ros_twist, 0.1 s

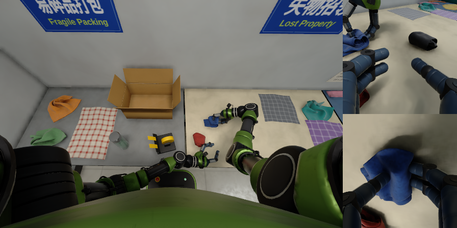R 514 -328 829, 7 34 -94, -20 -92 -35, 26, tips 0 -22 146, 12 21 147, -12 21 147. L 293 -257 890, 58 -78 -24, -80 -59 0, 32, tips 0 25 146, 12 -24 147, -12 -24 147. Base. Head 0 62. Camera 97 -2 1712, 47 0 -88, 0 -100 0

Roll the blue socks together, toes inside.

right_twist: {linear: {x: 0.003, y: 0.012, z: 0.012}, angular: {x: -0.17, y: 0.05, z: 0.04}}
right_gripper: {position: 0.017}
right_thumb: {thumb_x: 0.000, thumb_y: 0.015, thumb_z: 0.000}
right_index: {index_x: 0.000, index_y: -0.020, index_z: 0.000}
right_middle: {middle_x: 0.000, middle_y: -0.014, middle_z: 0.000}
left_twist: {linear: {x: 0.000, y: 0.000, z: 0.000}, angular: {x: 0.00, y: 0.00, z: 0.00}}
left_gripper: {position: 0.032}
left_thumb: {thumb_x: 0.000, thumb_y: 0.000, thumb_z: 0.000}
left_index: {index_x: 0.000, index_y: 0.000, index_z: 0.000}
left_middle: {middle_x: 0.000, middle_y: 0.000, middle_z: 0.000}
cmd_vel: {linear: {x: 0.000, y: 0.000}, angular: {z: 0.00}}
head: {pan: 0.00, tilt: 0.00}
